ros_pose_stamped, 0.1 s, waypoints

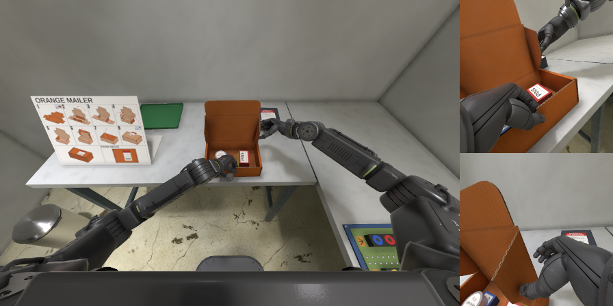R 605 -129 993, -1 81 -59, 100 1 0, 50, tips 14 7 105, 18 70 105, 3 69 105, -10 70 102, -23 72 91. L 467 -23 907, 3 -43 -90, -96 23 -14, 0, tips 14 -36 104, 17 -46 105, 4 -43 105, -10 -39 102, -23 -40 92. Base. Head 0 52. Camera 129 -1 1449, 62 0 -78, 0 -100 0
right_pose: {position: {x: 0.6050, y: -0.1291, z: 0.9930}, orientation: {x: -0.625, y: -0.635, z: -0.319, w: 0.322}}
right_gripper: {position: 0.0500}
right_thumb: {thumb_x: 0.0135, thumb_y: 0.0070, thumb_z: 0.1046}
right_index: {index_x: 0.0181, index_y: 0.0699, index_z: 0.1052}
right_middle: {middle_x: 0.0029, middle_y: 0.0693, middle_z: 0.1051}
right_ring: {ring_x: -0.0105, ring_y: 0.0700, ring_z: 0.1018}
right_little: {little_x: -0.0235, little_y: 0.0719, little_z: 0.0913}
left_pose: {position: {x: 0.4670, y: -0.0229, z: 0.9070}, orientation: {x: 0.592, y: -0.775, z: 0.185, w: 0.122}}
left_gripper: {position: 0.0000}
left_thumb: {thumb_x: 0.0140, thumb_y: -0.0356, thumb_z: 0.1042}
left_index: {index_x: 0.0170, index_y: -0.0461, index_z: 0.1054}
left_middle: {middle_x: 0.0042, middle_y: -0.0427, middle_z: 0.1054}
left_ring: {ring_x: -0.0105, ring_y: -0.0390, ring_z: 0.1015}
left_little: {little_x: -0.0233, little_y: -0.0398, little_z: 0.0918}
base: {forward: 0.0000, left: 0.0000, turn_left: 0.000}
head: {pan: -0.001, tilt: 0.900}

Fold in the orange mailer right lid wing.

right_pose: {position: {x: 0.6050, y: -0.1251, z: 0.9930}, orientation: {x: -0.627, y: -0.635, z: -0.319, w: 0.321}}
right_gripper: {position: 0.0445}
right_thumb: {thumb_x: 0.0135, thumb_y: 0.0110, thumb_z: 0.1046}
right_index: {index_x: 0.0181, index_y: 0.0649, index_z: 0.1052}
right_middle: {middle_x: 0.0039, middle_y: 0.0643, middle_z: 0.1051}
right_ring: {ring_x: -0.0105, ring_y: 0.0650, ring_z: 0.1018}
right_little: {little_x: -0.0235, little_y: 0.0649, little_z: 0.0913}
left_pose: {position: {x: 0.4669, y: -0.0230, z: 0.9056}, orientation: {x: 0.594, y: -0.772, z: 0.187, w: 0.128}}
left_thumb: {thumb_x: 0.0150, thumb_y: -0.0686, thumb_z: 0.0842}
left_index: {index_x: 0.0163, index_y: -0.0252, index_z: 0.0946}
left_middle: {middle_x: 0.0040, middle_y: -0.0316, middle_z: 0.0986}
left_ring: {ring_x: -0.0094, ring_y: -0.0348, ring_z: 0.1002}
left_little: {little_x: -0.0236, little_y: -0.0406, little_z: 0.0917}
base: {forward: -0.0003, left: -0.0004, turn_left: 0.000}
head: {pan: 0.010, tilt: 0.893}
